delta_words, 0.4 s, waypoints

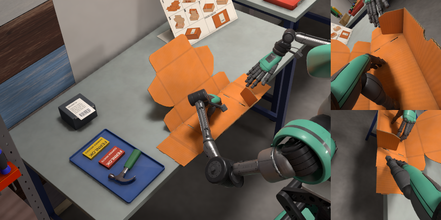R 385 1317 1481, 13 99 5, -92 14 -37, 29, tips 56 104 74, 27 142 99, 4 153 102, -18 145 97, -41 124 84. L 118 1345 1305, 0 100 4, -52 3 -85, 96, tips 15 12 122, 21 -106 124, 4 -107 125, -13 -107 122, -28 -103 103. Base. Camera 2140, -5 70 71, 100 6 0

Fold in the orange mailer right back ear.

R left 40 down 18 away 93 cw 4 open 1t500500500i500502497m500500500l500500500 L left 1 down 11 near 2 tipnear 1 close 7t502495501i500500500m500510502l500499500 B500500500
